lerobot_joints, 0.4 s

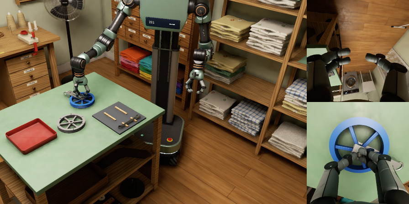R joints 23 25 68 23 -93 75, 524 -433 51, 0 1 -100, 11 -99 -1, 2, tips 0 -10 145, 12 9 146, -12 9 146. L joints -8 12 125 11 -94 -110, 442 272 137, 38 0 -93, 42 89 17, 32, tips 0 25 129, 12 -24 131, -12 -24 130. Torso joints 786. Base. Camera 1990 300 1087, -82 -15 -56, -20 98 4
{"right_j1.pos": 23.1, "right_j2.pos": 24.8, "right_j3.pos": 67.7, "right_j4.pos": 23.1, "right_j5.pos": -92.7, "right_j6.pos": 74.6, "right_grip.pos": 2, "right_thumb_x.pos": 0.0, "right_thumb_y.pos": -10.0, "right_thumb_z.pos": 144.8, "right_index_x.pos": 11.5, "right_index_y.pos": 9.4, "right_index_z.pos": 145.9, "right_middle_x.pos": -11.5, "right_middle_y.pos": 8.9, "right_middle_z.pos": 146.3, "left_j1.pos": -7.8, "left_j2.pos": 12.2, "left_j3.pos": 124.9, "left_j4.pos": 10.7, "left_j5.pos": -94.0, "left_j6.pos": -110.0, "left_grip.pos": 25, "left_thumb_x.pos": 0.0, "left_thumb_y.pos": 25.3, "left_thumb_z.pos": 129.4, "left_index_x.pos": 11.5, "left_index_y.pos": -23.7, "left_index_z.pos": 130.5, "left_middle_x.pos": -11.5, "left_middle_y.pos": -23.7, "left_middle_z.pos": 130.4, "t1.pos": 786.4, "forward.pos": 0.0, "left.pos": 0.0, "turn_left.pos": 0.0}

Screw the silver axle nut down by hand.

{"right_j1.pos": 23.5, "right_j2.pos": 24.8, "right_j3.pos": 67.0, "right_j4.pos": 23.1, "right_j5.pos": -92.3, "right_j6.pos": 128.1, "right_grip.pos": 0, "right_thumb_x.pos": 0.0, "right_thumb_y.pos": -7.0, "right_thumb_z.pos": 143.8, "right_index_x.pos": 11.5, "right_index_y.pos": 8.3, "right_index_z.pos": 145.8, "right_middle_x.pos": -11.5, "right_middle_y.pos": 5.8, "right_middle_z.pos": 145.6, "left_j1.pos": -7.8, "left_j2.pos": 12.2, "left_j3.pos": 124.9, "left_j4.pos": 10.7, "left_j5.pos": -94.0, "left_j6.pos": -110.0, "left_grip.pos": 25, "left_thumb_x.pos": 0.0, "left_thumb_y.pos": 24.9, "left_thumb_z.pos": 129.7, "left_index_x.pos": 11.5, "left_index_y.pos": -24.3, "left_index_z.pos": 130.5, "left_middle_x.pos": -11.5, "left_middle_y.pos": -24.3, "left_middle_z.pos": 130.4, "t1.pos": 786.4, "forward.pos": -0.1, "left.pos": 0.0, "turn_left.pos": 0.0}
